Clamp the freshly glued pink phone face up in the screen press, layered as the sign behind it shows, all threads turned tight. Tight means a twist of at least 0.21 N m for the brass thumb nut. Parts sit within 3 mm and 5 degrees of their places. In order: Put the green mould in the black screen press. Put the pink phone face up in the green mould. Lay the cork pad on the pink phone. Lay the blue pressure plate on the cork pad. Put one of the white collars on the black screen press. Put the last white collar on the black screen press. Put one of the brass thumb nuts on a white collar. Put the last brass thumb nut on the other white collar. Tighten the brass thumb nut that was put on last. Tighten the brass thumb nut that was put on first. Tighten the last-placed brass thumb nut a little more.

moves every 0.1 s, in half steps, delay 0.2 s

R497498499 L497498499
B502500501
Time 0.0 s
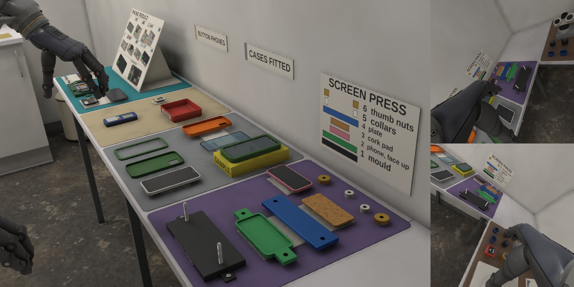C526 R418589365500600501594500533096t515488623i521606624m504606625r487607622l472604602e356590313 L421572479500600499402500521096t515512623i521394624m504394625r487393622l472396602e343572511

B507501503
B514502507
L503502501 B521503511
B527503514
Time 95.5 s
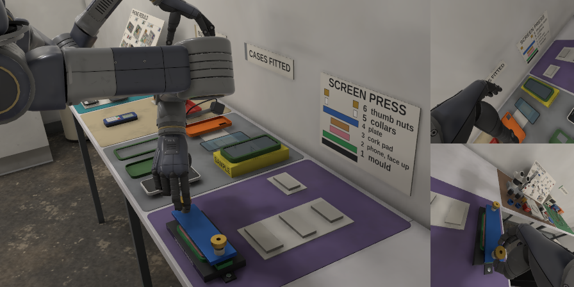C526 R472632464500600500498500400031t515525624i524571625m506570625r490540566l478539560e492550427 L477572557500600499401500486096t515512623i521394624m504394625r487393622l472396602e394572560

R499500498500498500500t500504500i500494500m500495500
Rt500505500i500499500m500499500
R499498498502508499500
R499498498502542499500t500503499i500496499m500497499
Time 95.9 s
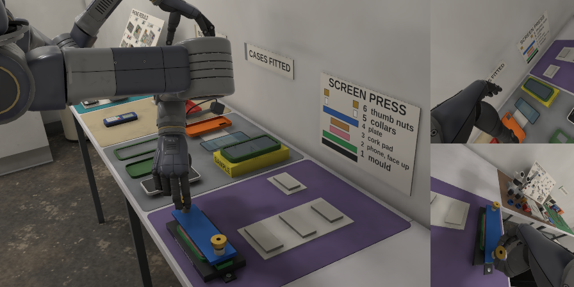C526 R472632464500600499499499400024t515527624i524566626m507566626r490540566l478539559e492550427 L477572557500600499401500486096t515512623i521394624m504394625r487393622l472396602e394572560

R499500498500576500500t501508497i499493498m500493497r500500497l501500498e507522469
R499500498501596502500t502512496i499490497m499491497
R499500498501604502500i499492498r500500497l501500497e511524440
R499498496500608500500t503512497i499492498r500500497
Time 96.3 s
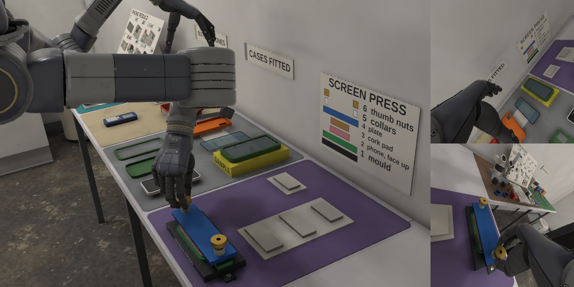C526 R472632464500600500460500409021t514529624i524566625m507565625r490540564l479539558e492553423 L477572557501600499401500486096t515512623i521394624m504394625r487393622l472396602e394572560

R499498496502608499500i498492498m500494498l501500498e507522416
R499498498502608499500t503513497r500500497l500500498
R499498498500608500500m500495498l500500498e494520399
R499500496500608500500r500501497l500501498
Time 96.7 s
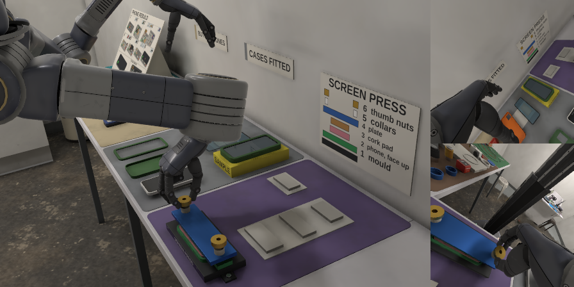C526 R472632464500600500405500468020t515529624i524565625m506564625r490540561l479540555e494558407 L477572557500600499401500486096t515512623i521394624m504394625r487393622l472396602e394572560

R497500497500606500500e477514394
R497498499500606500500r500501498l500501498
R497498499500606500500e469498409
R497500499502598499500
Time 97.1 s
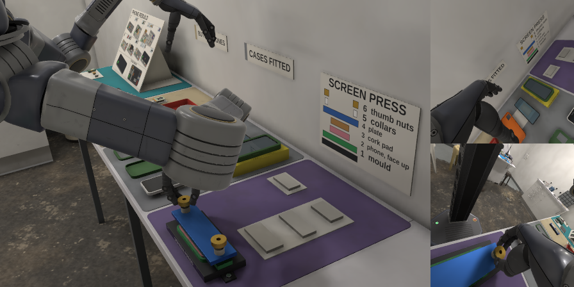C526 R473632464500600499412500548020t515529624i524565625m506564625r490541558l478541553e491562384 L477572557500600499401500486096t515512623i521394624m504394625r487393622l472396602e393572560

R497498499502578499500t502509498i499495499m500497499r500501499e485478452
R498498501500544500500t500502500i500499500m500499500r500500501
R498498501500504500500t500499500i500501500m500501500r500500501l500500501
R498500501500458500500t500498500i500502500m500502500
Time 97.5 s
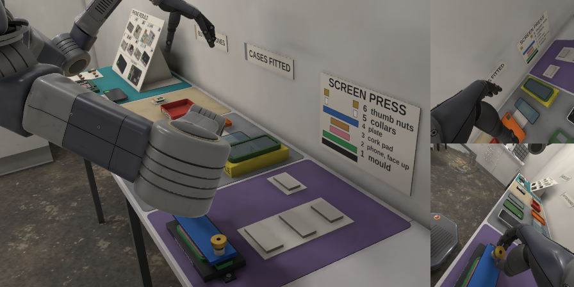C526 R473632464500600500459500591021t514529624i524565626m506564625r490541557l478541552e486559367 L477572557500600499401500486096t515512623i521394624m504394625r487393622l472396602e394572560

R498500501500424500500t500497500i500504500m500504500
R497500499500404500500t500496500i500504500m500505500e527510573
R497498499500394500500r500499504l501498503
R498498501500392500500t501498500l501499504e529494606
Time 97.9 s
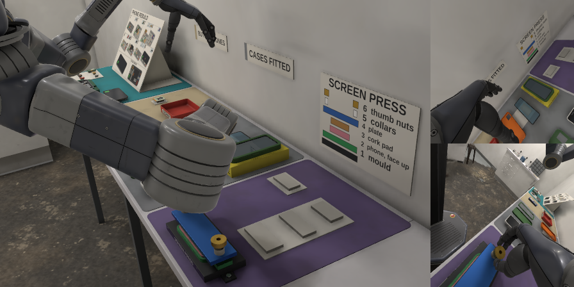C526 R473632464500600500429500570028t514525625i524569626m506567625r490541558l478541553e488561372 L477572557500600499401500486096t515512623i521394624m504394625r487393622l472396602e394572561

R498500501500392500500m500501500l500500503
R497498499500392500500r500500502l500500503e516482612
R497498499500392500500r500500502
R499498498499392498500r500500502e499480603
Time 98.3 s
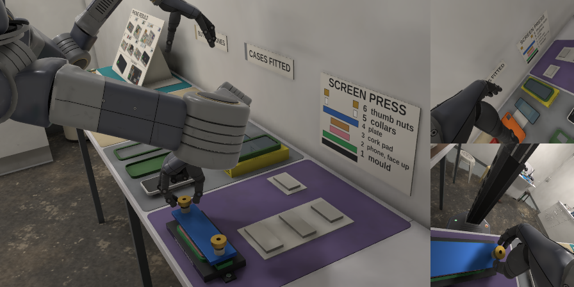C526 R472632464500600500400500495032t515523624i524571626m506570625r490540562l478540556e493561393 L477572557500600499401500486096t515512623i521394624m504394625r487393622l472396602e394572560

R499498498499394498500r500500502l501500501e493476592
R499500498500394500500r500500502e490474581
R499500498500396500500l500500501
R497500499500404500500e489478552
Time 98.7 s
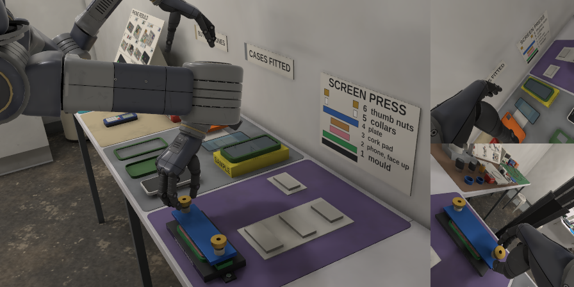C526 R472632464500600500436500423033t515523624i524571626m506571625r490540565l479539559e494556415 L477572557500600499401500486096t515512623i521394624m504394625r487393622l472396602e394572560

R497500497500422500500t500505500i500494500m500495500
R499498496499456498500
R499498498499486498500t500505500i500493500m500495500
R501500497500498500500t500505500i500499499m501500500
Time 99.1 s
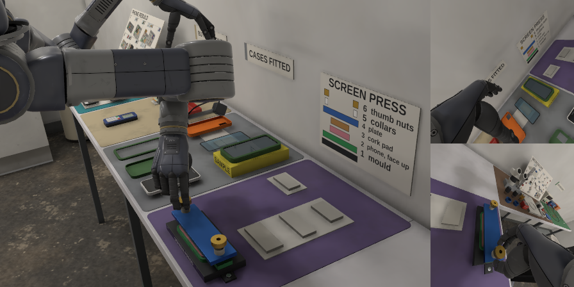C526 R472632464500600500496500400028t515525625i524568626m506568625r490540566l478539559e492551426 L477572557500600499401500486096t515512623i521394624m504394625r487393622l472396602e394572560

R499500498500510500500t500502500
R499500498500544500500t500505499i499495499m500497499e503508489
R499500498502576499500t501509497i499492499m499493498r500500498l501500498
R499500496502596499500t502514496i499490498m499491497r500500497e511524448
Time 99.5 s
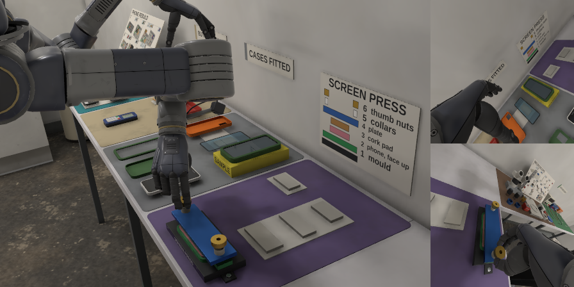C526 R472632464500600499492499400024t515528625i524567625m507568626r490540566l478539559e492551427 L477572557500600499401500486096t515512623i521394624m504394625r487393622l472396602e394572560

R499500496503606501500t502513496r500500497l501500497
R499500498501608502500t502514496m500492497r500500497e510526424
R497500499500608500500r500500497l501500498
R497500499500608500500r500500497l500500498e502518405
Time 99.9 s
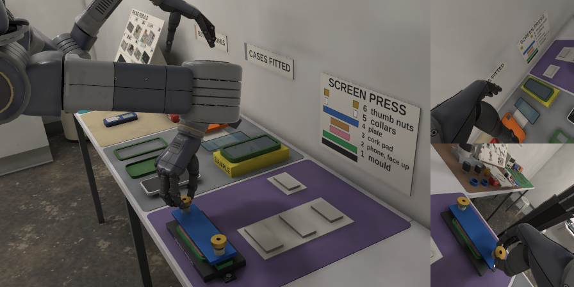C526 R473632464500600500426500432021t515529624i525564626m506565625r490540563l479539557e494556416 L477572557500600499401500486096t515512623i521394624m504394625r487393622l472396602e394572560

R497498499502608499500t503514496i498491498r500500497l500500498
R497500499502606499500e486518393
R499500498500606500500r500501498l500501498
R499500498500608500500e470510398
